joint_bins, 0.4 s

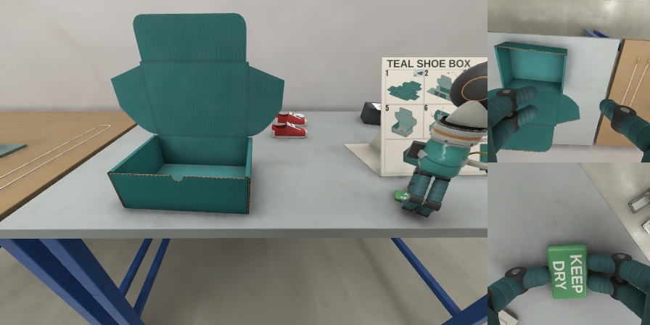R joints 62 65 -71 82 82 -70 -112, 488 -363 779, 0 0 -100, -79 61 0, 34, tips 0 -26 129, 12 25 130, -12 25 130. L joints 102 77 -56 107 105 -105 -33, 429 252 1186, 20 1 -98, -1 100 1, 66, tips 0 42 142, 12 -41 143, -12 -41 143. Torso joints 481. Base. Head 0 32. Camera 198 0 1059, 85 0 -52, 0 -100 0

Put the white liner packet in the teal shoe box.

132 134 131 136 131 121 130 39 128 128 128 128 128 128 128 128 128 128 128 128 128 128 128 128 134 128 128 128 128 128 128 128 128 128 128 128 128 128 128 128
